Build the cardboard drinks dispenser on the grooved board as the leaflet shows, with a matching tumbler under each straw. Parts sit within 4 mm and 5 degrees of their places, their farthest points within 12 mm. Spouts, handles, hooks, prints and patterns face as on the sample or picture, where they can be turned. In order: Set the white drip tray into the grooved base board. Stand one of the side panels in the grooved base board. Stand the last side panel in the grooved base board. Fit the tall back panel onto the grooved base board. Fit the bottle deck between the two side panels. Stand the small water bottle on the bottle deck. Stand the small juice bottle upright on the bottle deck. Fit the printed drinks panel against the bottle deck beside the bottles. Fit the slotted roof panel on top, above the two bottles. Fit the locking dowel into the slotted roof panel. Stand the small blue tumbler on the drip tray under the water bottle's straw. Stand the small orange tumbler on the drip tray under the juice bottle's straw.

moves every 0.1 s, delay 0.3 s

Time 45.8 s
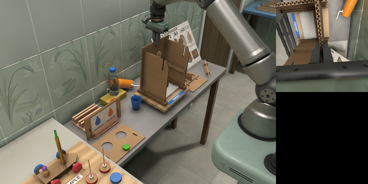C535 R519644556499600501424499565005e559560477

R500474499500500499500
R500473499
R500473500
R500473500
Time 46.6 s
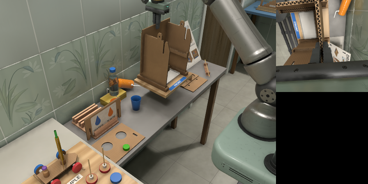C535 R519619556499600501424499565005e562556476

R500473499
R500473499
R501473500
R501475500
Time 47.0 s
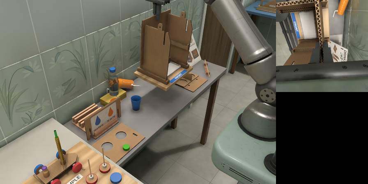C535 R519608556500600501424499565005e563556476

R500479499
R500484499
R501491499
R501496499
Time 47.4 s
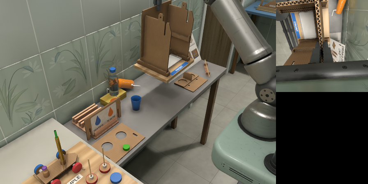C535 R519597556500600502424498565005e563557478

hold
hold
hold
R501499499499500498500
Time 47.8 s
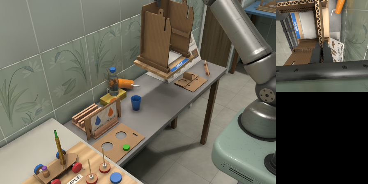C535 R519593556499600502424498565005e563558479

R501505498
R502517499
R502526498
R503530498498500499500
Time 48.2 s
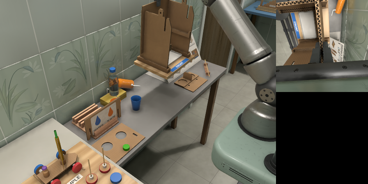C535 R519593556500600502424499565005e563559480

R503532498
R502532498
R502532497
R503533498498500499500
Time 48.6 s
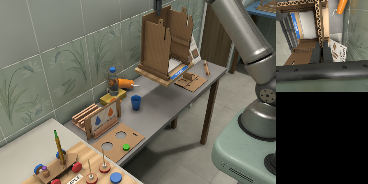C535 R519606556500600502424499565005e563556476

R503532498
R503532498
R502532498
R502532498
